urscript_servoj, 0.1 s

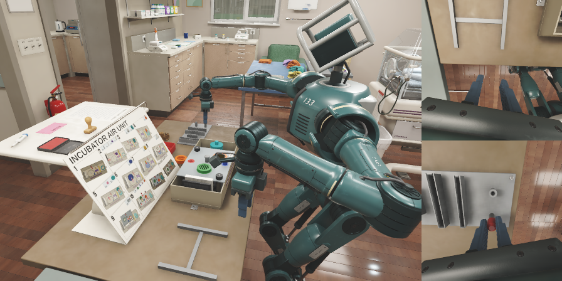R joints 83 59 -87 70 87 -86 5, 524 -445 48, 0 0 -100, 11 -99 0, 16. L joints 112 89 -99 122 -82 101 -166, 328 390 154, -1 -1 -100, -34 -94 1, 33. Torso joints 373. Base. Camera 377 952 630, 7 -89 -45, -100 -9 2
servoj([1.4445, 1.0256, -1.5114, 1.2227, 1.5262, -1.5032, 0.0817]) # right
rq_move(217) # right
servoj([1.9580, 1.5558, -1.7345, 2.1330, -1.4322, 1.7578, -2.8939]) # left
rq_move(178) # left
set_torso([0.373])
set_base([0.000, 0.000, 0.0000])

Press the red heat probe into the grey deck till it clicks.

servoj([1.4677, 1.0297, -1.5013, 1.2301, 1.5272, -1.5356, 0.0844]) # right
rq_move(254) # right
servoj([1.9580, 1.5568, -1.7345, 2.1334, -1.4324, 1.7577, -2.8945]) # left
set_base([0.000, 0.000, 0.0001])
